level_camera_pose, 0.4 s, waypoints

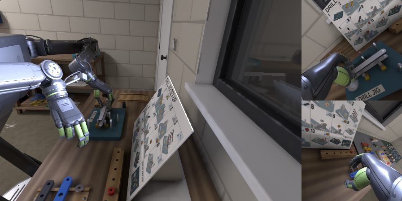R -221 354 434, 0 100 0, 75 0 -66, 47, tips 15 16 124, 24 78 125, 6 78 126, -10 40 66, -22 39 59. L -210 392 744, 3 100 1, -100 3 -3, 10, tips 15 -35 123, 22 -60 125, 7 -60 124, -10 -43 56, -22 -41 51. Base. Camera 478, 2 43 90, 100 -6 0
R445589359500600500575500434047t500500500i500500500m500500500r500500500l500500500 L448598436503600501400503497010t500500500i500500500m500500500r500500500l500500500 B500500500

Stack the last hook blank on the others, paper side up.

Rt500499500l501500499 L448599436502600501400502498000t503468484i498519492m499514493l501500501
